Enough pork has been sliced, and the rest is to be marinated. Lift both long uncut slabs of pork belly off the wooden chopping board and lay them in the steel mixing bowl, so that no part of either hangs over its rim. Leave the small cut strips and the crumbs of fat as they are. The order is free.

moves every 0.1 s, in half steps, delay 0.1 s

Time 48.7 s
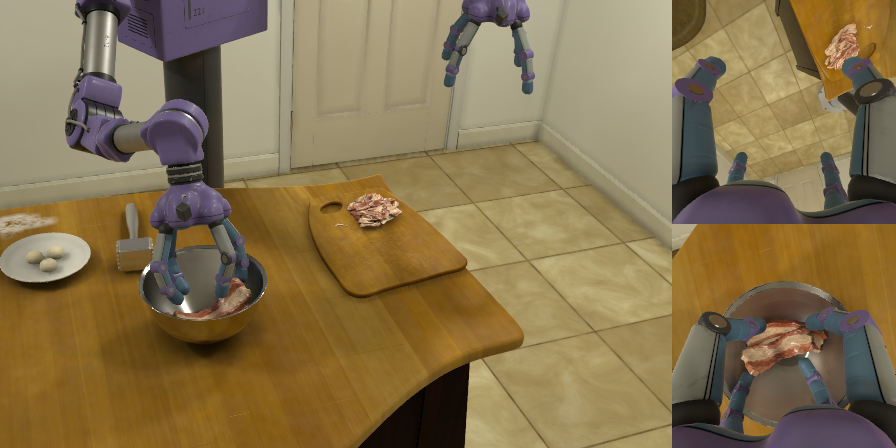C532 R455721544517590460426538555075t500453679i554500679m500547679r408500679 L590665667498600497423497436195t500610679i610500679m500390679r390500679

hold
Rr498499498
Rr504500499
Rr508500500
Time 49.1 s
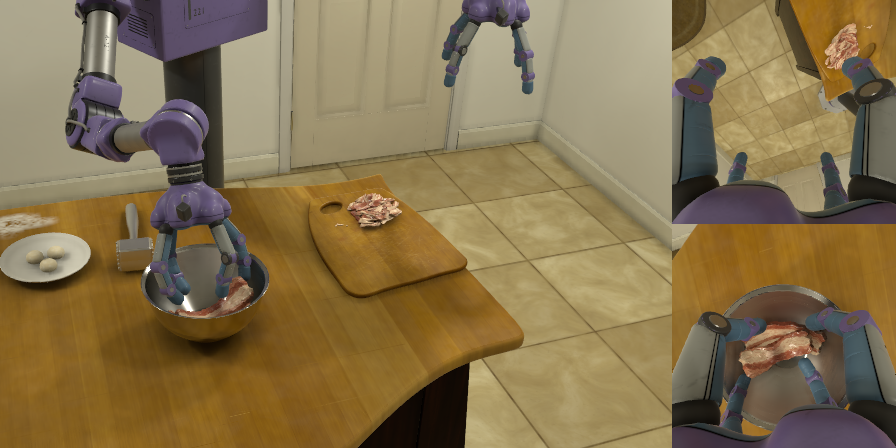C532 R456721544517590460426538555075t500453679i554500679m500547679r402499678 L590665668498600497423497436195t500610679i610500679m500390679r390500679

Rr508501501
Rr504500502
Rr501500501
Rr499500501
R500496500
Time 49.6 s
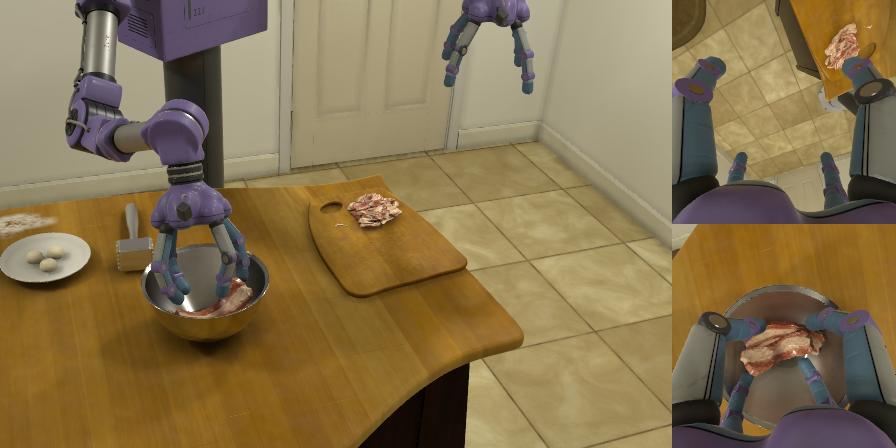C532 R456720544517590460426538555075t500453679i554500679m500547679r408500679 L590665668498600497423497436195t500610679i610500679m500390679r390500679

R500482500
R502464501r501500500
R503446502
R503430502
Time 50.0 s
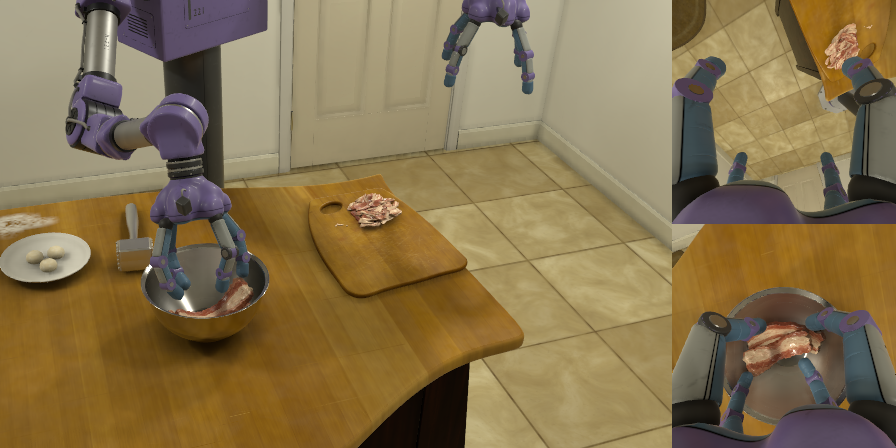C532 R456717545517590460426538555075t500453679i554500679m500547679r407500679 L590665668498600497423497436195t500610679i610500679m500390679r390500679

R500416507
R494408515498500499500
R487408530497500498500
R480416542496500499500
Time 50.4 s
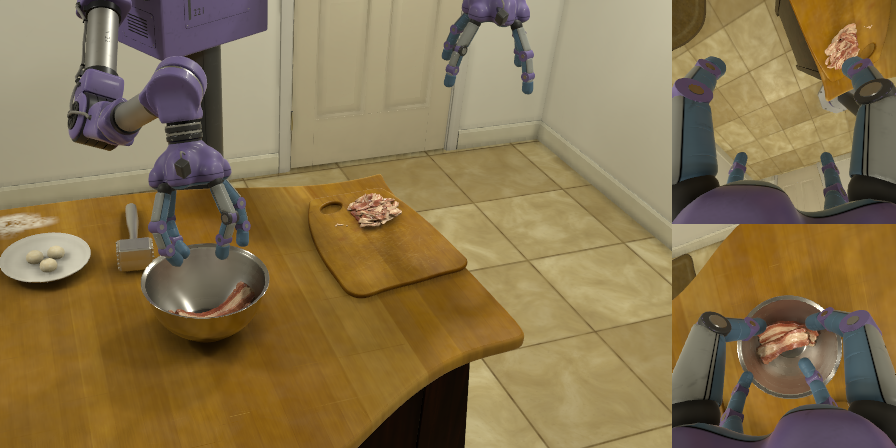C532 R456699546517590459426539555075t500453679i554500679m500547679r408500679 L590666668498600497423497436195t500610679i610500679m500390679r390500679

R479428548496500499500
R478440546496500499500
R480452542497500498500
R483462535498500499500
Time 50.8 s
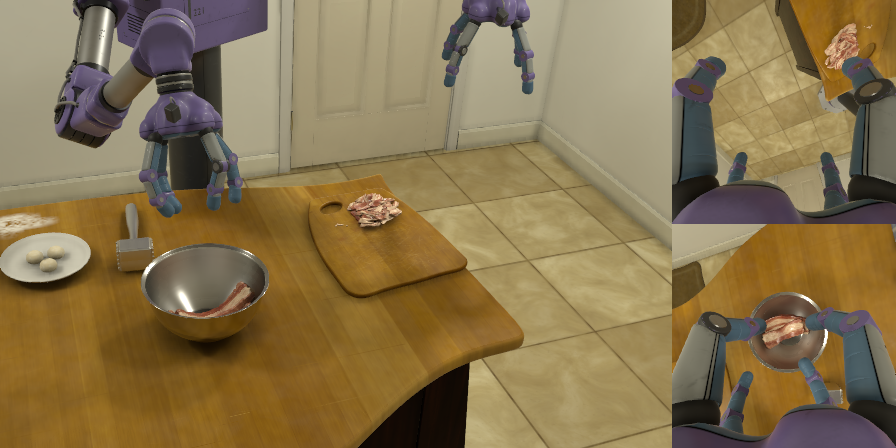C532 R451683556518587455427543553075t500453679i554500679m500547679r408500679 L590665668498600497423497436195t500610679i610500679m500390679r390500679

R491480520500500500500
hold
R500502500
hold
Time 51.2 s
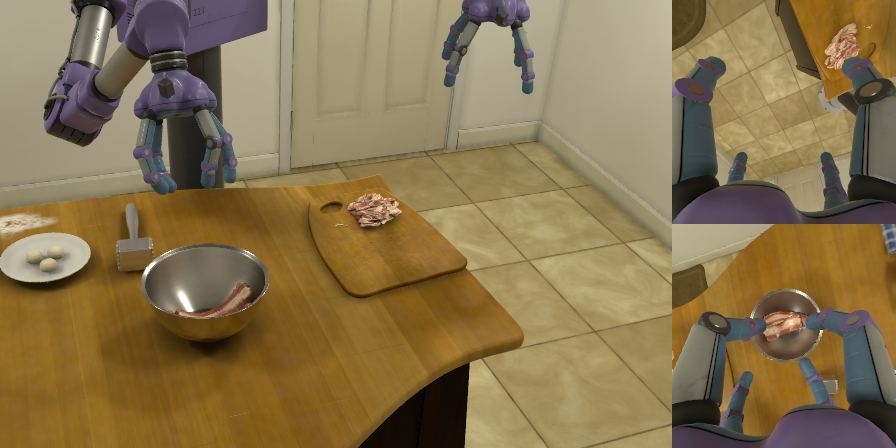C532 R449678561519587454427544553075t500453679i554500679m500547679r408500679 L590665668498600497423497436195t500610679i610500679m500390679r390500679

hold
hold
hold
hold
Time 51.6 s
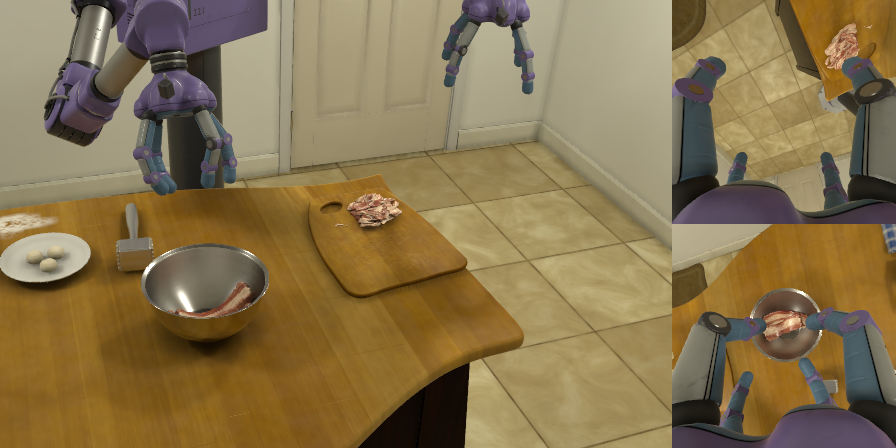C532 R449678561519587454427544553075t500453679i554500679m500547679r408500679 L590665668498600497423497436195t500610679i610500679m500390679r390500679

hold
hold
hold
hold
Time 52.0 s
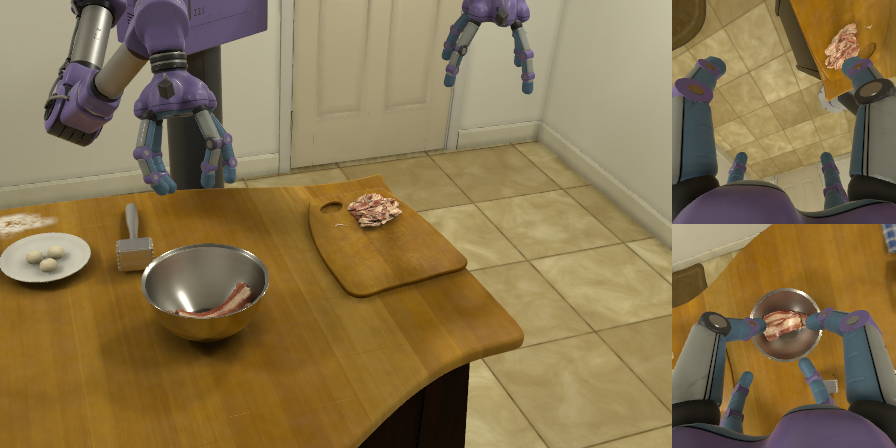C532 R449678561519587454427544553075t500453679i554500679m500547679r408500679 L590665668498600497423497436195t500610679i610500679m500390679r390500679

done
